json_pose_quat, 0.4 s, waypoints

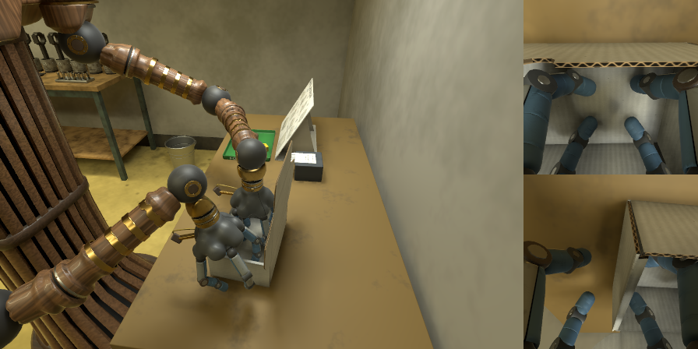R 672 -145 50, 35 0 -94, 64 74 23, 75, tips 0 -47 179, 53 10 180, 1 47 179, -46 0 179. L 671 36 18, 1 2 -100, -68 74 1, 67, tips 0 47 176, 39 1 175, 0 -40 175, -42 0 176. Base. Camera 830 -592 659, -18 82 -55, 98 21 -1
{"right": {"position": [0.672, -0.145, 0.050], "rotation": [0.163, 0.358, 0.917, 0.064], "gripper": 0.075, "thumb": [0.000, -0.047, 0.179], "index": [0.053, 0.010, 0.180], "middle": [0.001, 0.047, 0.179], "ring": [-0.046, 0.000, 0.179]}, "left": {"position": [0.671, 0.036, 0.018], "rotation": [0.007, -0.363, 0.932, 0.006], "gripper": 0.067, "thumb": [0.000, 0.047, 0.176], "index": [0.039, 0.001, 0.175], "middle": [0.000, -0.040, 0.175], "ring": [-0.042, 0.000, 0.176]}, "base": [0.000, 0.000, 0.000]}

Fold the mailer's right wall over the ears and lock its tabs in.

{"right": {"position": [0.673, -0.157, 0.047], "rotation": [0.165, 0.355, 0.919, 0.060], "gripper": 0.063, "thumb": [0.000, -0.046, 0.179], "index": [0.042, -0.005, 0.177], "middle": [-0.001, 0.046, 0.178], "ring": [-0.047, -0.001, 0.179]}, "left": {"position": [0.673, 0.036, 0.000], "rotation": [0.016, -0.362, 0.932, -0.008], "gripper": 0.069, "thumb": [0.000, 0.045, 0.177], "index": [0.044, 0.000, 0.177], "middle": [0.000, -0.043, 0.177], "ring": [-0.044, 0.000, 0.177]}}
